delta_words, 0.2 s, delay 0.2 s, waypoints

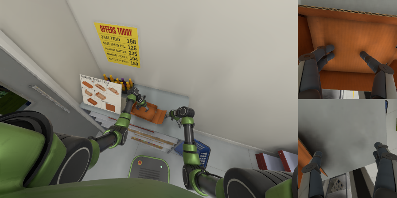R 208 818 342, 6 100 -4, 82 -7 -57, 126, tips 0 -74 146, 12 73 147, -12 73 147. L -62 844 476, 0 100 0, 92 0 -40, 63, tips 0 40 146, 12 -40 146, -12 -40 146. Base. Camera 862, 0 81 58, 100 0 0

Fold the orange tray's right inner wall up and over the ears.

R left 18 up 6 away 8 tipaway 0t500499499i500500500m500500500 L down 12 near 2 tipleft 1 open 5t500504501i500498500m500501500 B500500500
